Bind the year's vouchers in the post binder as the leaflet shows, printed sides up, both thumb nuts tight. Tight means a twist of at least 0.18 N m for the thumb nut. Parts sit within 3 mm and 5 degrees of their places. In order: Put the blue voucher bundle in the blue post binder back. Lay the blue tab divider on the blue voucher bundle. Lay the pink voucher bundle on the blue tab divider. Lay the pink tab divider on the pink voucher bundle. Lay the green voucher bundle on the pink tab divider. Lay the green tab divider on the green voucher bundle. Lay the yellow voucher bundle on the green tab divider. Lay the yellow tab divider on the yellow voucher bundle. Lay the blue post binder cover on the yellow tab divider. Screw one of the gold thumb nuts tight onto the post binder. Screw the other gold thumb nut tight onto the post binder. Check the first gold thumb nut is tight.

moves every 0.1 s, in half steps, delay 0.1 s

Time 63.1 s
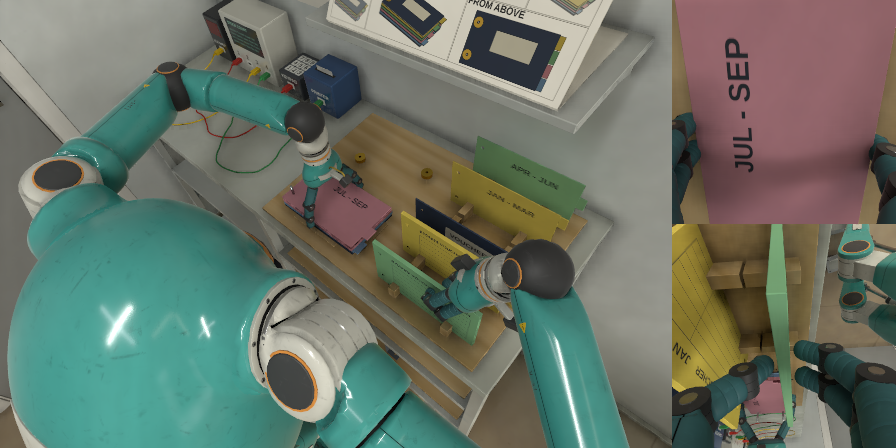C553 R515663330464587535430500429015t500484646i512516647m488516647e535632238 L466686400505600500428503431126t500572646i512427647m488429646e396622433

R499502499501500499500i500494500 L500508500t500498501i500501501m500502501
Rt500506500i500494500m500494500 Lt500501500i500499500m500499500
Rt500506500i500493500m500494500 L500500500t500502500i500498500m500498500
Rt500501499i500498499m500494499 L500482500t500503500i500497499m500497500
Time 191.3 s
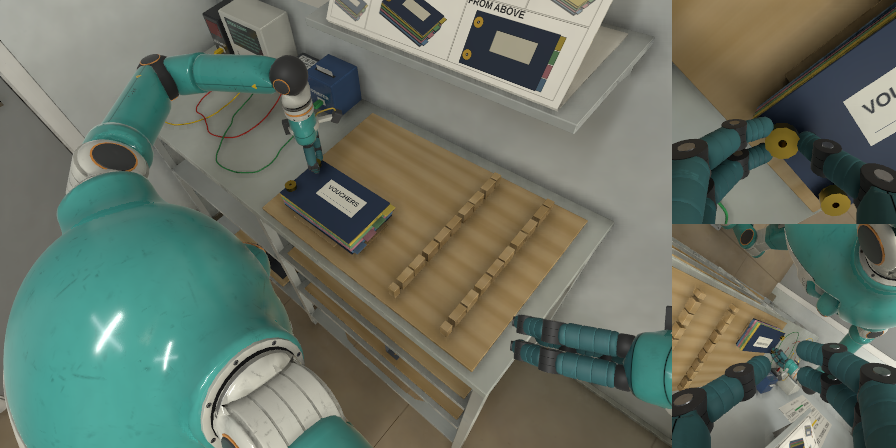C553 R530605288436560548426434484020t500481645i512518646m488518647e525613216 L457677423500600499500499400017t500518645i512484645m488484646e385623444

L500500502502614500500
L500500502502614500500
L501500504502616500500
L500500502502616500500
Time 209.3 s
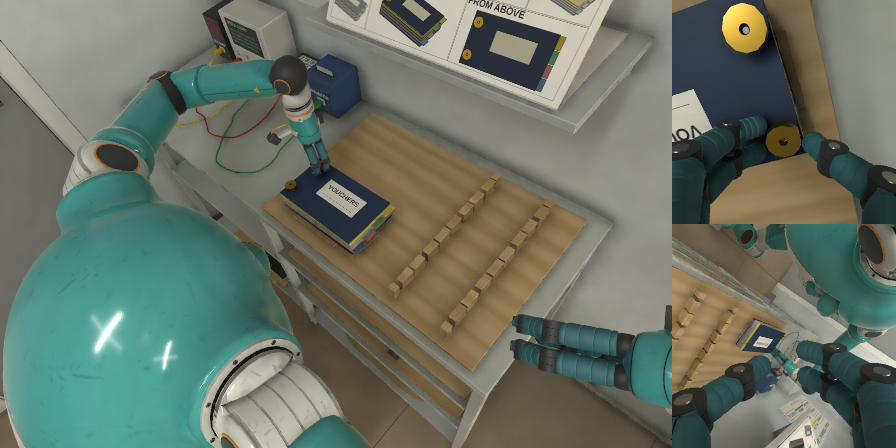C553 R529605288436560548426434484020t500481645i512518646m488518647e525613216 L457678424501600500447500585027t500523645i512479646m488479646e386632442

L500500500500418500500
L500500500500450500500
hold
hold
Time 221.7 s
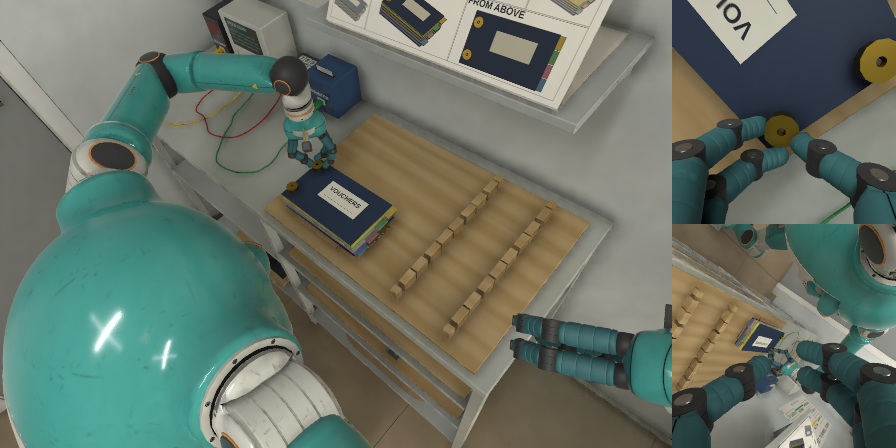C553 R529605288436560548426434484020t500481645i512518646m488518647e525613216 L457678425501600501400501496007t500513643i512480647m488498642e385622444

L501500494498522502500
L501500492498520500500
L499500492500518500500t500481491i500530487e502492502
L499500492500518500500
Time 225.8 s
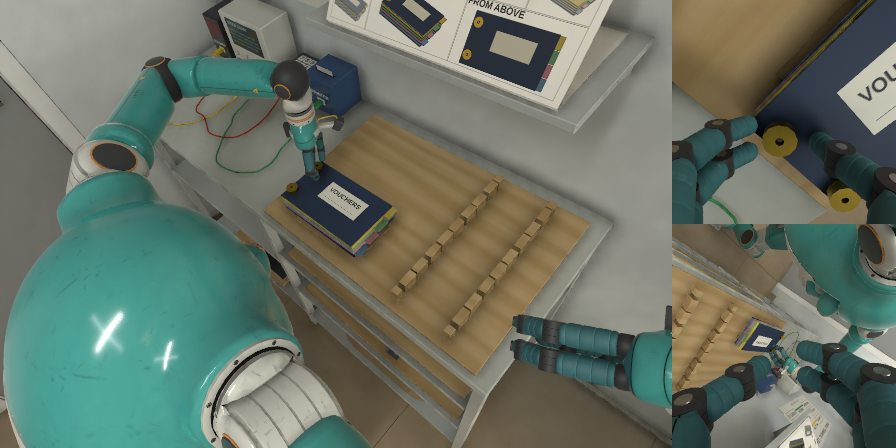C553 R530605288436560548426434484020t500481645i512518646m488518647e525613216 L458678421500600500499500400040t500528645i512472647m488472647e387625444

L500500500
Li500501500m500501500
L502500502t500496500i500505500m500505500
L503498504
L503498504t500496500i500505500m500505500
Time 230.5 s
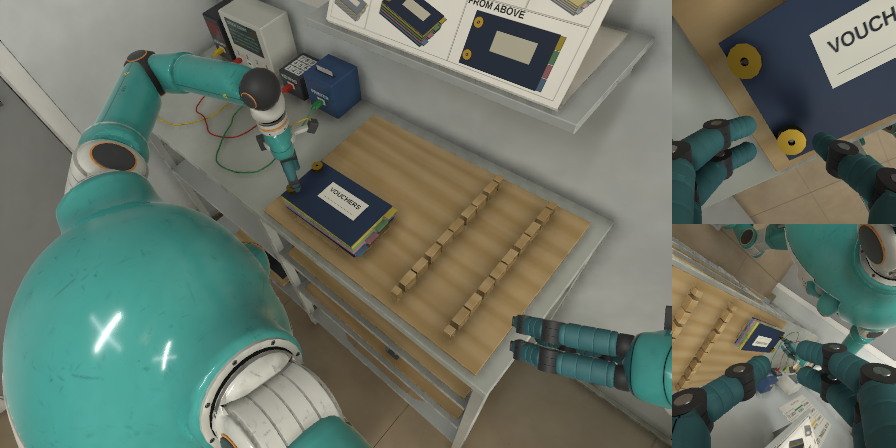C553 R529605288436560548426434484020t500481645i512518646m488518647e525613216 L445673409500600501532500405043t500531645i512471646m488471646e379620444

L500522498498476500500
L500508500500492500500
hold
hold
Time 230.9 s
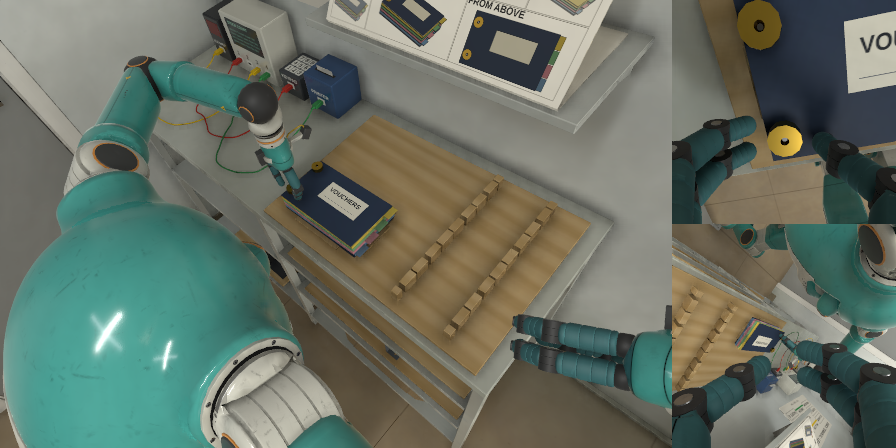C553 R530605288436560548426434484020t500481645i512518646m488518647e525613216 L444678407500600500553500415043t500531645i512471646m488471646e378623443

L502500500t500495500i500504500m500505500
L502502498
Lt500495500i500504500
Lt500495500i500504500m500505500
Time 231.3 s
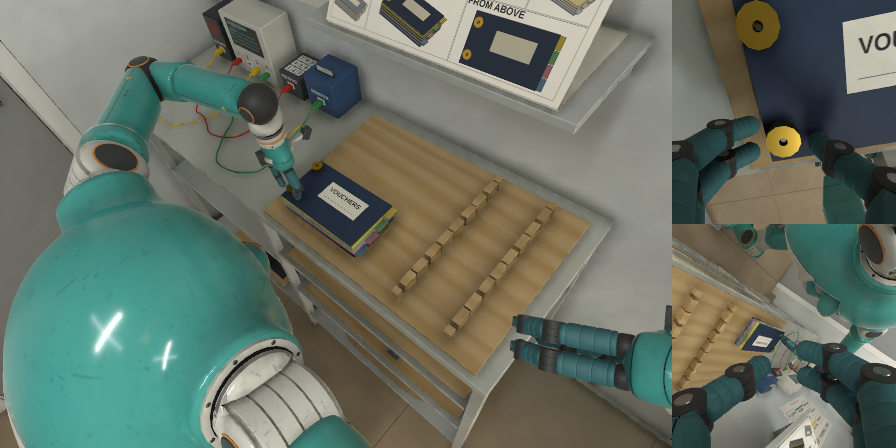C553 R530605288436560548426434484020t500481645i512518646m488518647e525613216 L444678407500600500553500415036t500527645i512474646m488475646e378623443

Lt500495500i500504500m500504500
Lt500495500i500504500m500504500
Lt500495500i500504500m500504500
Lt500495500i500504500m500504500
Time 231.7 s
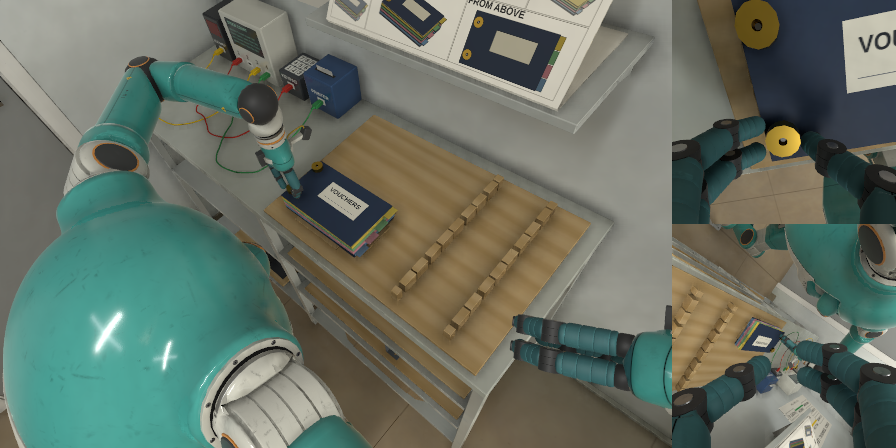C553 R529605288436560548426434484020t500481645i512518646m488518647e525613216 L444678407500600500552500415026t500521645i512478646m488479646e378623443

Lt500501500i500504500m500504500
Lt500501499i500504500m500504500
L500500502i500504500m500504500
Li500504500m500505500
Li500499500m500501500
Lt500488496i500508497m500508497
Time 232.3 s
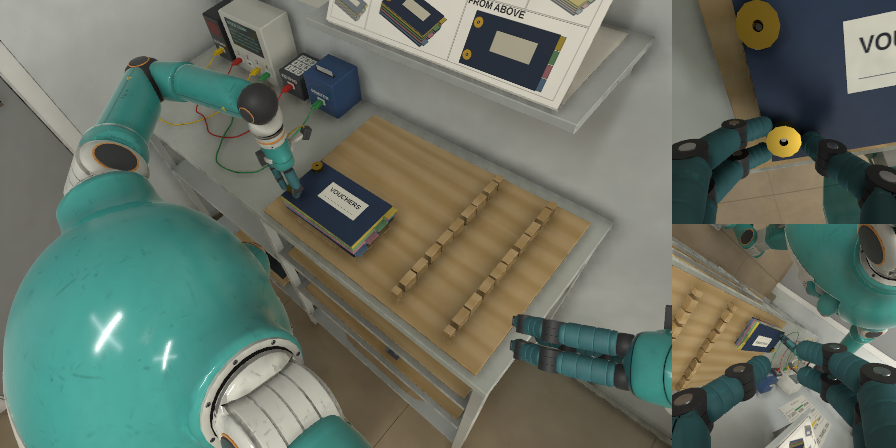C553 R529605288436560548426434484020t500481645i512518646m488518647e525613216 L444678407500600500552500415021t500522645i512483647m488484647e378623443

Lt500476490i500517493m500517492
Lt500469484i500524489m500524488
hold
Li500524489
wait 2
L502498502500508500500
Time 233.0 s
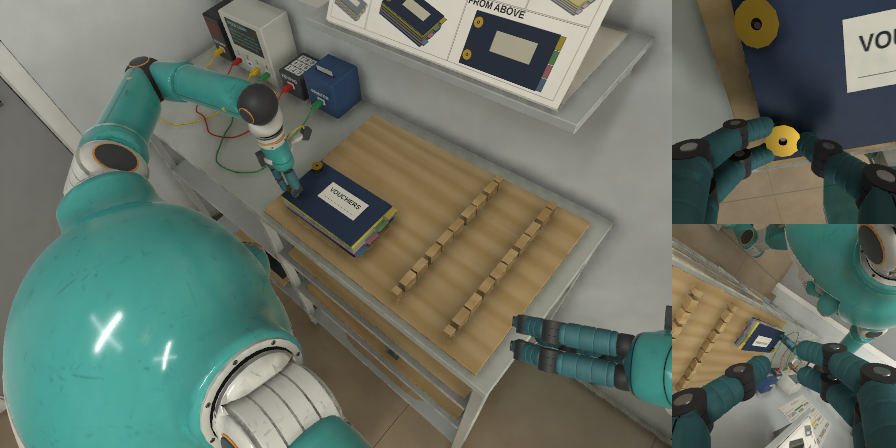C553 R529605288436560548426434484020t500481645i512518646m488518647e525613216 L444678407500600500552500415016t500518644i512484646m488486646e379623443

L502498502498516500500
L502498502498514500500
hold
hold
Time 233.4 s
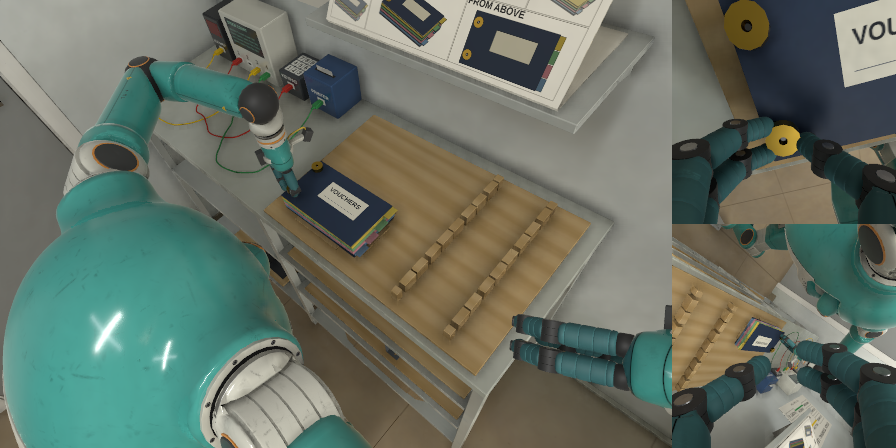C553 R529605288436560548426434484020t500481645i512518646m488518647e525613216 L444678407499600499545500411015t500518644i512484646m488487645e379623443

L502498502502510498500
L502498502502520498500
L502498500502524500500
L504498499500522500500
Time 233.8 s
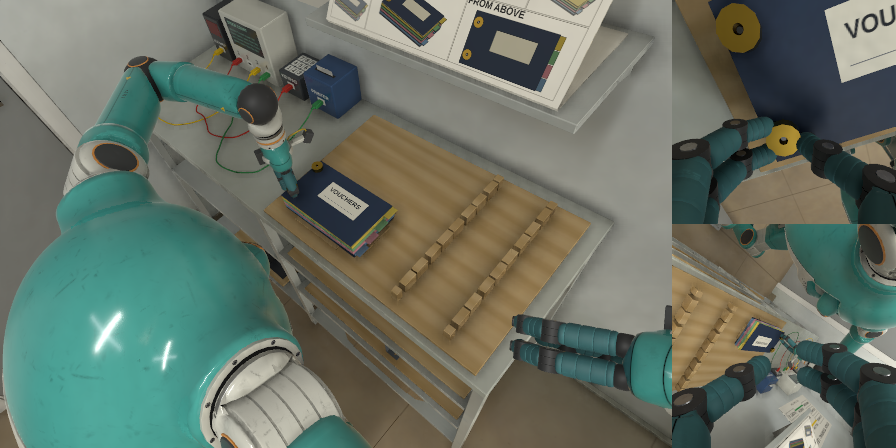C553 R529605288436560548426434484020t500481645i512518646m488518647e525613216 L444678407500600500537500407015t500518644i512484646m488488645e378623443

L504498501500514498500
L504498501500506498500t500473486i500526488m500520491
hold
hold
L504498499500518500500
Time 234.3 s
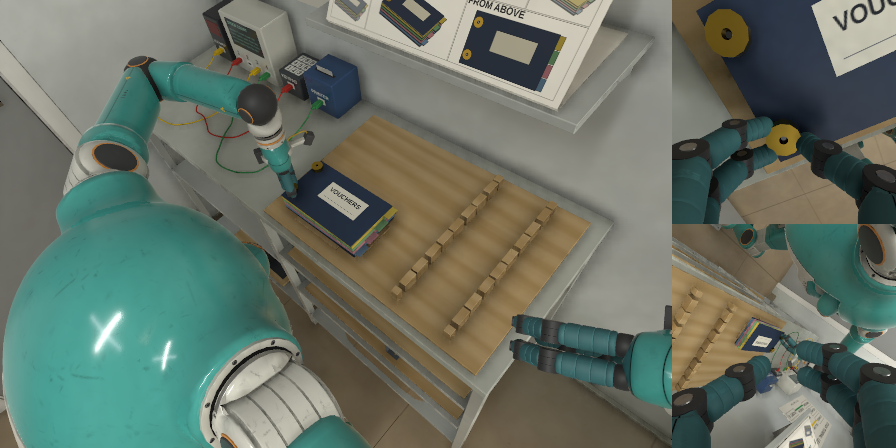C553 R529605288436560548426434484020t500481645i512518646m488518647e525613216 L443678407500600500530500404015t500518644i512484646m488488645e378623443

L504498499500530500500
L504498499498524500500
hold
hold
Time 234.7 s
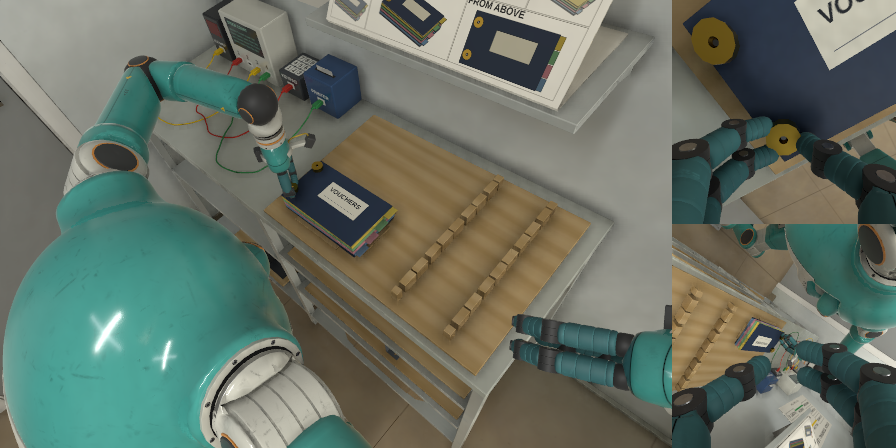C553 R529605288436560548426434484020t500481645i512518646m488518647e525613216 L443678407500600500517500401014t500517644i512483646m488489645e378623443

L504498499500518498500
L504498499500530498500
L504498499500524498500
hold
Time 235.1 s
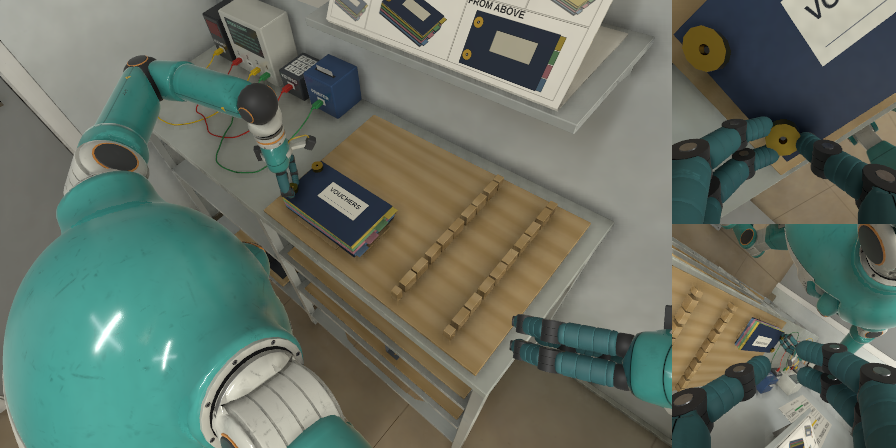C553 R529605288436560548426434484020t500481645i512518646m488518647e525613216 L443678407500600500506500400014t500517644i512483646m488490645e378622443

Li500527487m500517491
hold
L500500500500500500500
hold
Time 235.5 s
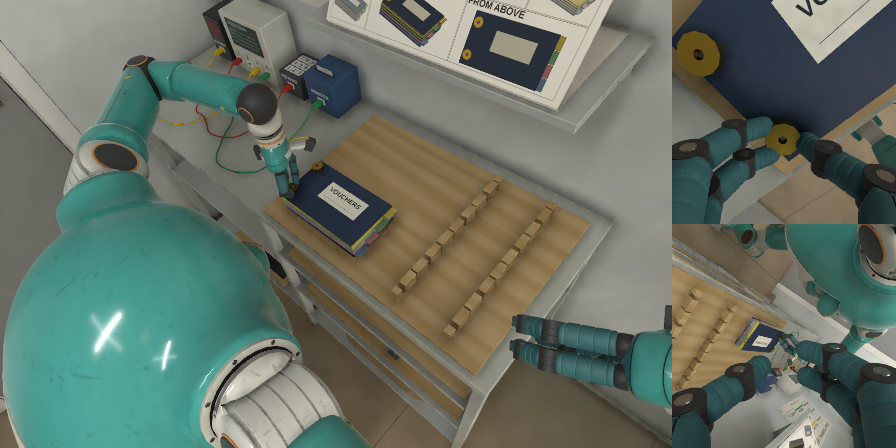C553 R529605288436560548426434484020t500481645i512518646m488518647e525613216 L443678407500600500503500400014t500517644i512483646m488490645e378622443

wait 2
Lt500476489i500524489m500514493
Lt500490496i500510496m500506497
Lt500501500i500499500m500499500
Lt500502500i500498500m500498500
Lt500503500i500498500m500497500
Lt500503500i500497500m500496500
Lt500512501i500489500m500484501
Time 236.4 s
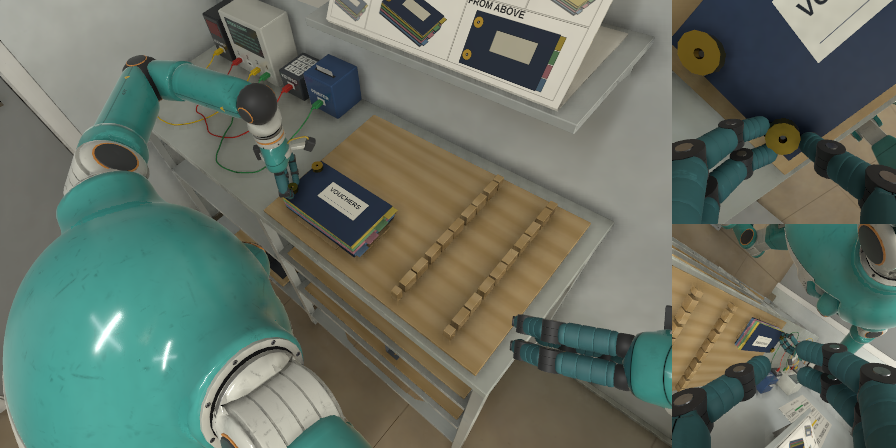C553 R529605288436560548426434484020t500481645i512518646m488518647e525613216 L443678407500600500503500400019t500520644i512480646m488487645e378622443

Lt500520501i500481500m500471500
Lt500526501i500476500m500468500
Lt500525500i500472499m500473500
Lt500515500i500476499
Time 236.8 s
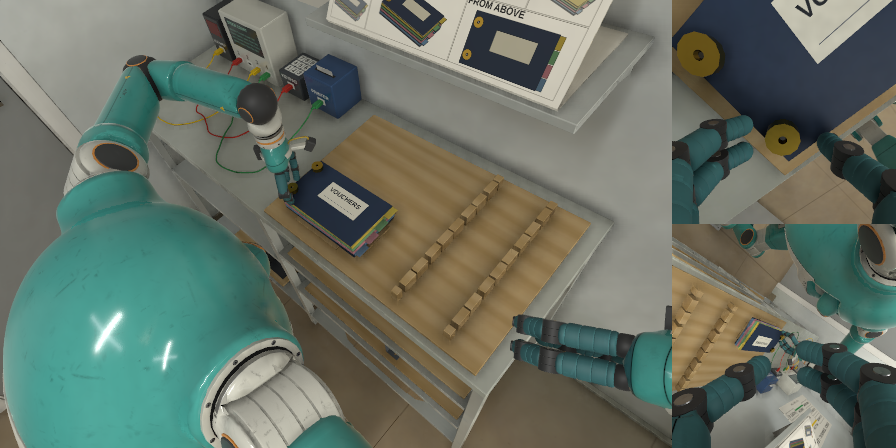C553 R530605288436560548426434484020t500481645i512518646m488518647e525613216 L443678407500600500502500400058t500539645i512464647m488463646e378622443

Li500489499
Li500499500
hold
hold
hold
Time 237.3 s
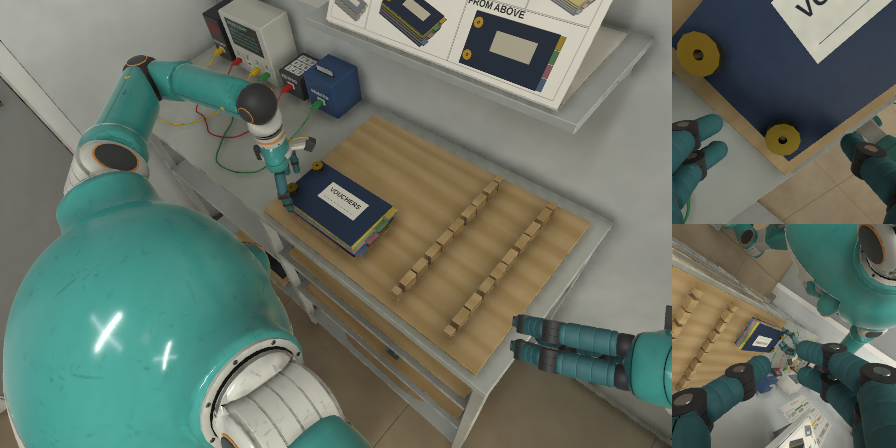C553 R529605288436560548426434484020t500481645i512518646m488518647e525613216 L443678407500600500502500400090t500554645i512446646m488447646e378622443

hold
L502498500
L504492499500502500500
L504476499
L502456500
L514432501505500495500
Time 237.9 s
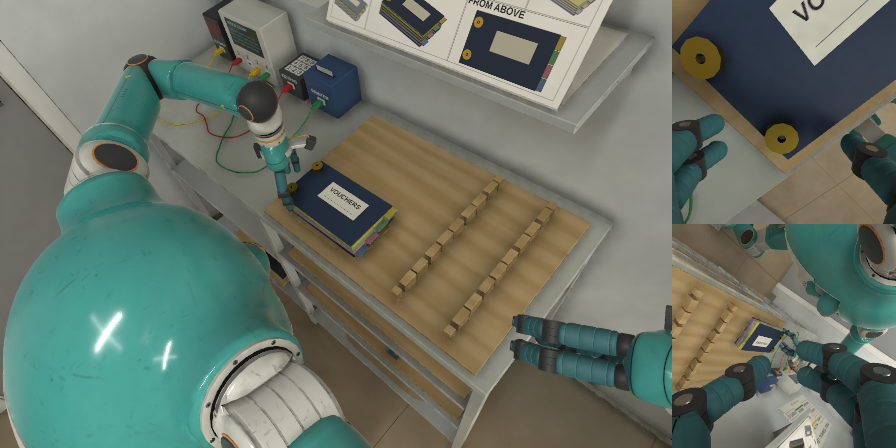C553 R530605288436560548426434484020t500481645i512518646m488518647e525613216 L444676407500600500502500400090t500554645i512446646m488447646e379621444

L535414502510500488500
L556416504517500483500
L570430506523500480500
L566448504519500482500
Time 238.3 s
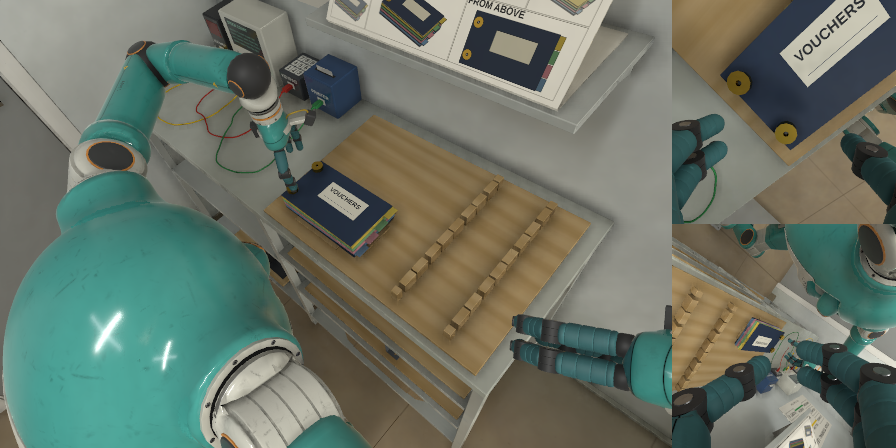C553 R529605288436560548426434484020t500481645i512518646m488518647e525613216 L451659408508599507502507400090t500554645i512446646m488447646e385615445

L547464504514500485500e538476499
L523482504e514478499
L507492503504500497500
hold
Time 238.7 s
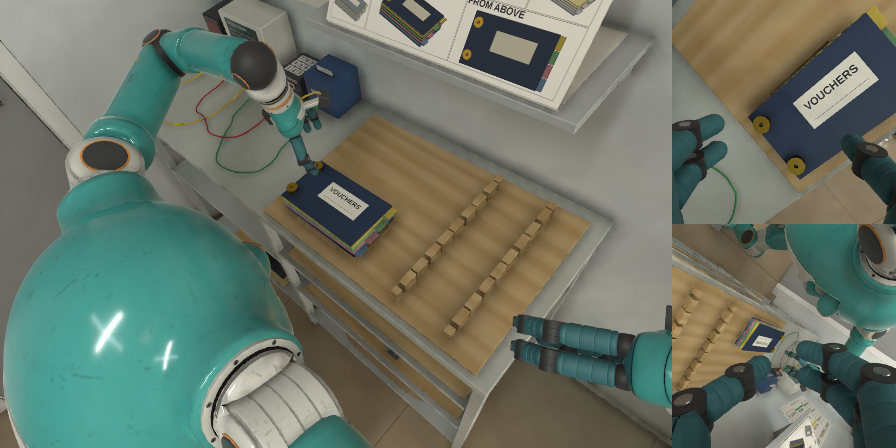C553 R530605288436560548426434484020t500481645i512518646m488518647e525613216 L462651409518597518503518402090t500554645i512446646m488447646e395611445

hold
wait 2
L500502500
hold
hold
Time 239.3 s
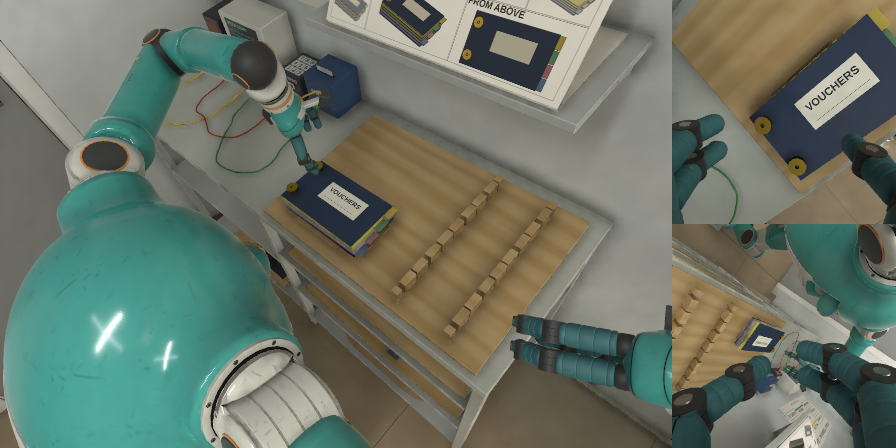C553 R529605288436560548426434484020t500481645i512518646m488518647e525613216 L462651409519597518503518402090t500554645i512446646m488447646e395611445

hold
hold
hold
hold
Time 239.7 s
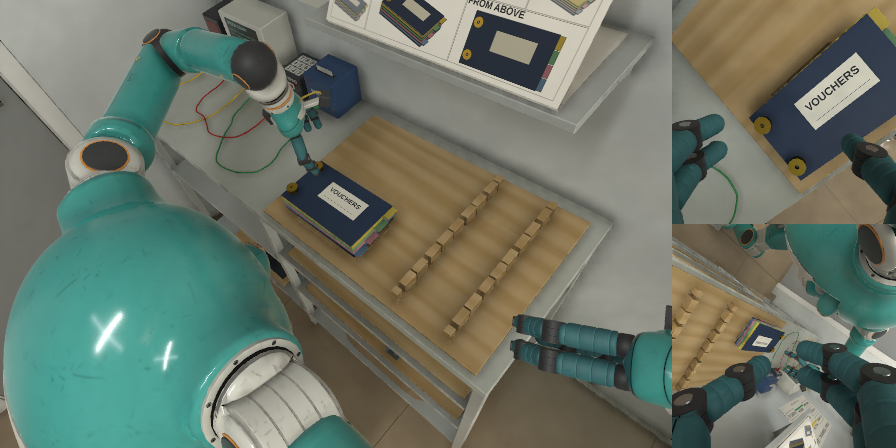C553 R529605288436560548426434484020t500481645i512518646m488518647e525613216 L462651409519597518503518402090t500554645i512446646m488447646e395611445

hold
hold
hold
hold
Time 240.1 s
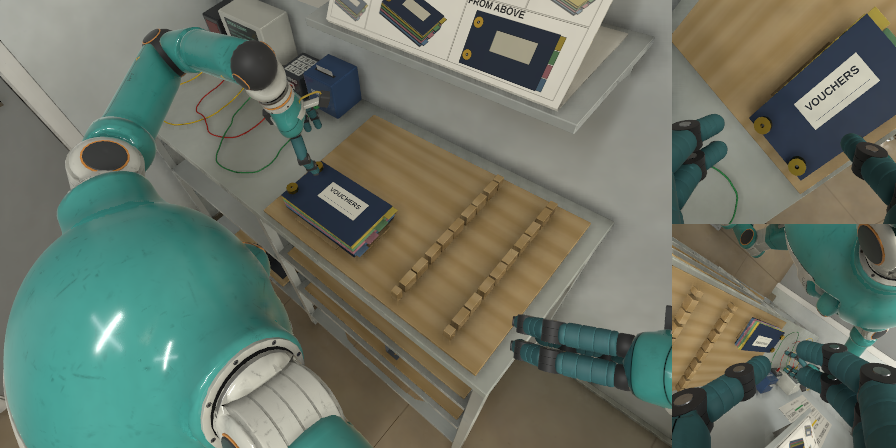C553 R529605288436560548426434484020t500481645i512518646m488518647e525613216 L462651409519597518503518402090t500554645i512446646m488447646e395611445

done
